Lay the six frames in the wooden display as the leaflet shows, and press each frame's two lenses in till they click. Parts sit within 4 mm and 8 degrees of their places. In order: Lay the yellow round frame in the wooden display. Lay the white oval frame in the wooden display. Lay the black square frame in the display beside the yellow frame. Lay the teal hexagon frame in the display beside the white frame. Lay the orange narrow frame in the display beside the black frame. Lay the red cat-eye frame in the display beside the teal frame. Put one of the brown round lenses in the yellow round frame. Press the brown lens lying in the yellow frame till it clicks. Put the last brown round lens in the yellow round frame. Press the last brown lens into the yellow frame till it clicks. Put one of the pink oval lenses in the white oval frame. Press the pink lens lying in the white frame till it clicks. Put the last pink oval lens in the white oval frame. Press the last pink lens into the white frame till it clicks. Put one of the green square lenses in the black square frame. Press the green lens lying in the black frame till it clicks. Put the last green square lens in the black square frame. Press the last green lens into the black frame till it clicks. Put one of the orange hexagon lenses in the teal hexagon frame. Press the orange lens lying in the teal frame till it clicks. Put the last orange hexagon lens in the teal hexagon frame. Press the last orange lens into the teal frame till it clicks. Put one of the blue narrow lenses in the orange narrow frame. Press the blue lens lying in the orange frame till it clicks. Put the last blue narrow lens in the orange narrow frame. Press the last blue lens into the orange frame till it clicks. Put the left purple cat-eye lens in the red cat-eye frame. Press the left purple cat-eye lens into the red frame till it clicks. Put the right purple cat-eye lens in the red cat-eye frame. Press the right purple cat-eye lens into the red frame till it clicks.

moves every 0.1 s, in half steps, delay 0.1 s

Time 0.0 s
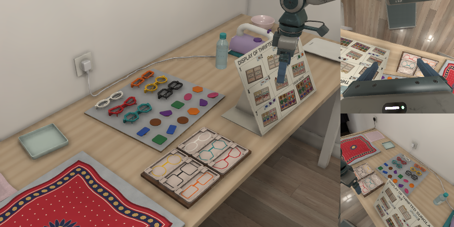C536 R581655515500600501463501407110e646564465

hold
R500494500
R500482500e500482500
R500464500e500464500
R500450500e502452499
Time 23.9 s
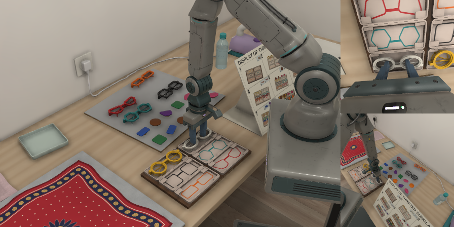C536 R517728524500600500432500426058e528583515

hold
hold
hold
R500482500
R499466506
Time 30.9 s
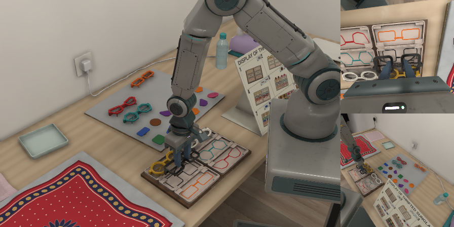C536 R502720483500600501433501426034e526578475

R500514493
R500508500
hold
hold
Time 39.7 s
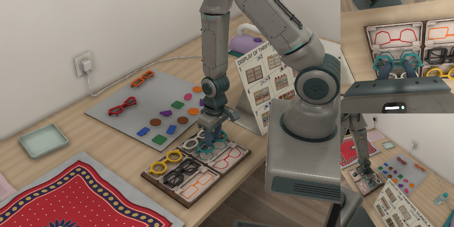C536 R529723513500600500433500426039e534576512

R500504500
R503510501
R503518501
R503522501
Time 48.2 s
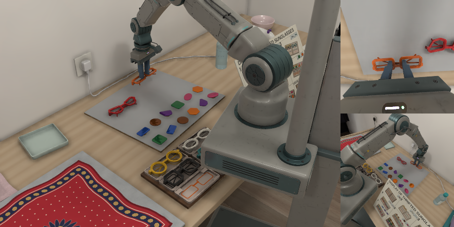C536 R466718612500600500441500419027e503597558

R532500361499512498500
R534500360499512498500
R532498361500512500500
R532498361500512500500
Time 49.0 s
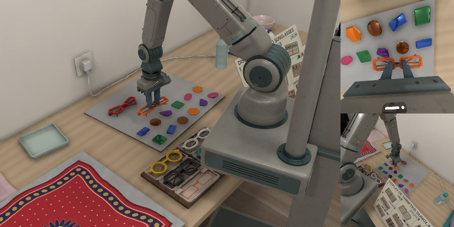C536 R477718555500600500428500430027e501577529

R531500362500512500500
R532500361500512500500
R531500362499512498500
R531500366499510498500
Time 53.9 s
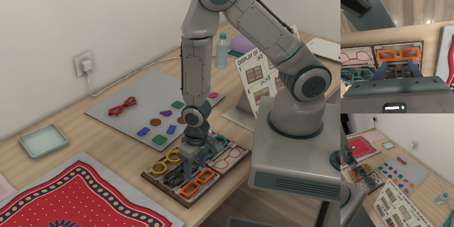C536 R509719477499600500433500426058e522573477

R429500605499498498500
R424502611
R423502614
R423500614
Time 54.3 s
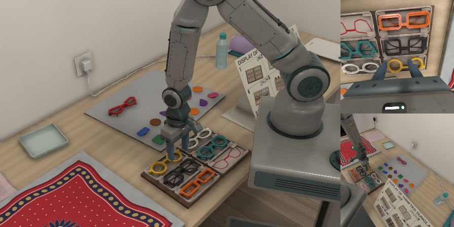C536 R494719500500600499433500426058e518576490

R423500614501498502500
R422500615
R423502614500498500500
R422500615
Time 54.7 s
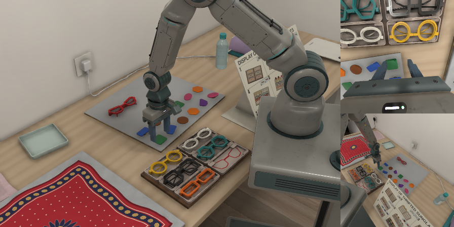C536 R479719524500600500434500425058e514583502

R423500614
R423500614501498502500
R423502614
R422502615
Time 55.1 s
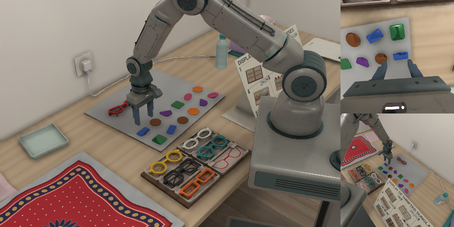C536 R464719548500600500435500424058e509593514

R423504614
R425506610501498502500
R432512598
R443516583
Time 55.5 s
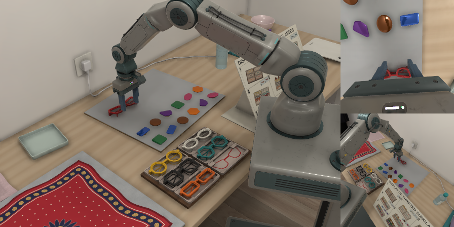C536 R450720571501600500436500424058e505611526

R459520557
R475518534
R487514514
R495508506
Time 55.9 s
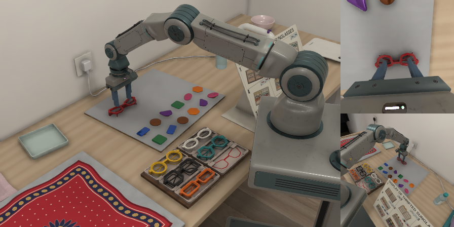C536 R444724579500600500436501424058e504623531

R498504501498500501500
R500500500
hold
hold
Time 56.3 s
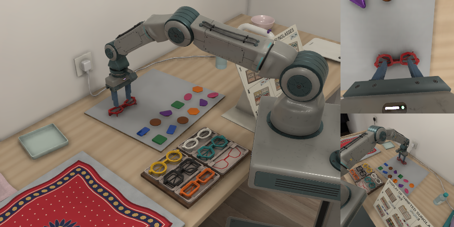C536 R444724579500600500436500424058e505624532

hold
R503504501
R506508501
R506514501
R503518501
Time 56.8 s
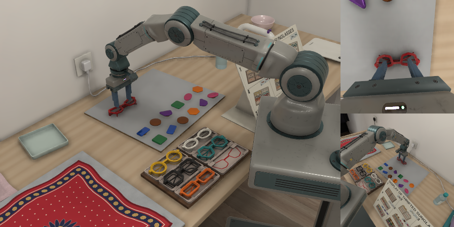C536 R445725579500600500436500424058e505624532

R501520502
R501516502
R500510500
hold
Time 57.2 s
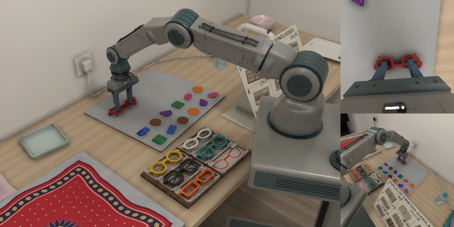C536 R445729580500600500436500424058e504626532

hold
R502500499500498500460
R502500499500498500460
R500500500500500500460
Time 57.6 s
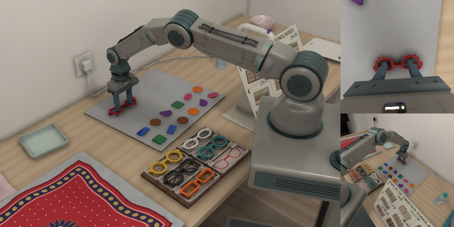C536 R445729580500600500436500423040e504626532

hold
hold
hold
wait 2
R503482498
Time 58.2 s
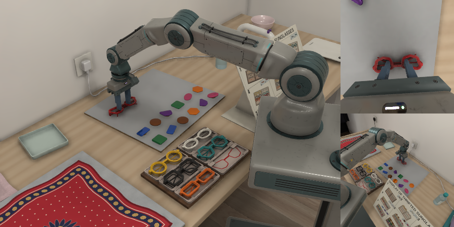C536 R445729580500600500436500423039e504626532

R507462493
R523444477
R542442456
R569460431502502499500
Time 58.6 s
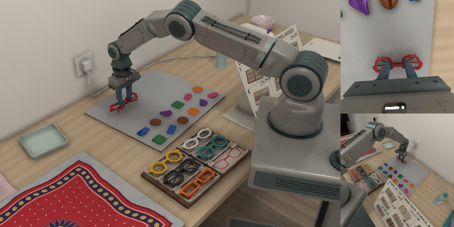C536 R449720575499600500436499423039e506612529

R588482410e522396444
R600496399499502498500e525406444
R602498398499502498500
R605498398
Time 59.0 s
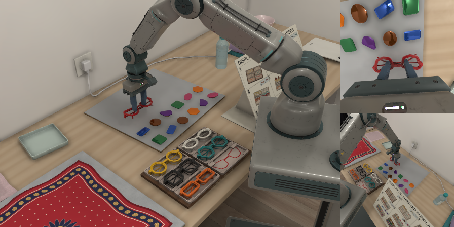C536 R468718555499600500435500424039e511592518

R605500395499502498500
R604500394499504498500
R602500395
R601500396
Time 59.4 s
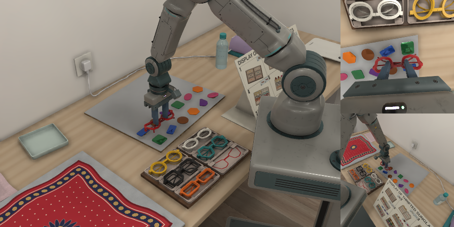C536 R488718533500600500433500425039e518580509

R600500399
R593498409500502500500
R580498423
R558500443499502498500
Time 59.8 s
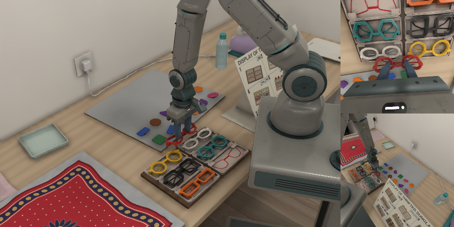C536 R507718514499600500433500426039e523573504

R535500463
R515500483
hold
hold
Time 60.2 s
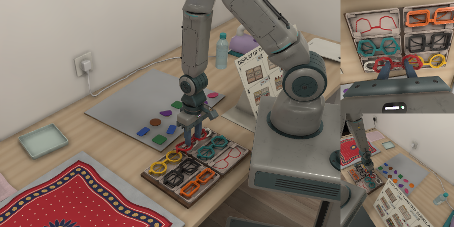C536 R511718509500600500433500426039e524572503

hold
R500500500 B496500499
B484500499
B467500498
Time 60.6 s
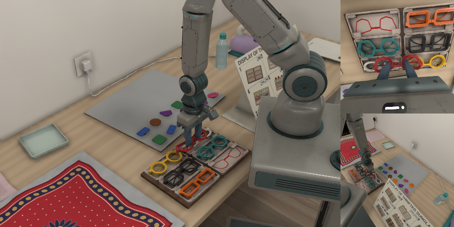C536 R512718508500600499433500426039e526572502

B453501493
R504496499501500502500 B446501488
B447502490
B454502492
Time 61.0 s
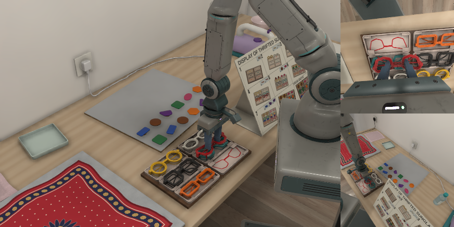C536 R533718503500600500433500426039e545572497

B468502493
B485502496
hold
hold
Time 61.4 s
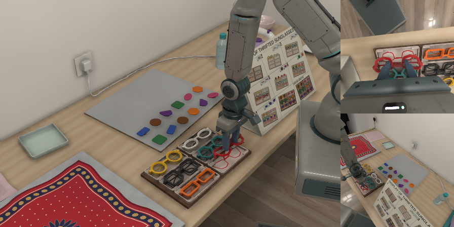C536 R541718502500600500432500427039e554572496

hold
hold
hold
hold
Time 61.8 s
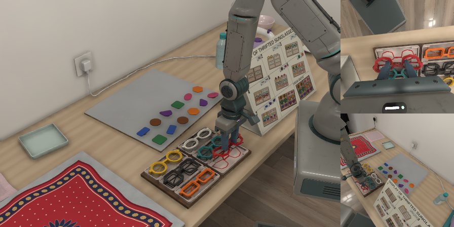C536 R541718502500600500432500426039e554572496

hold
hold
hold
R502504499 B500500500
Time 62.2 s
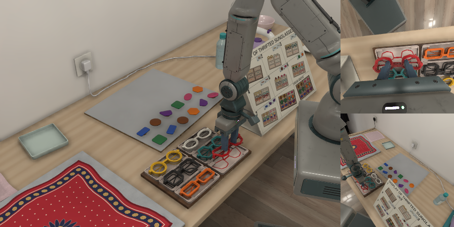C536 R541718502500600500432500426039e554572495

R501512497
R501522497
R501528497
R502534499
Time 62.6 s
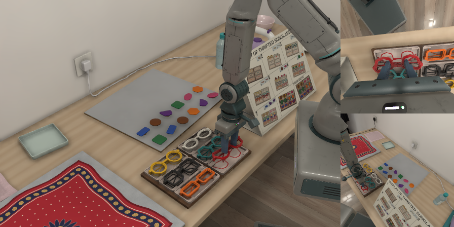C536 R541722501500600500432500426039e551576497

R500536500
R500532500
R502522499
R502512499
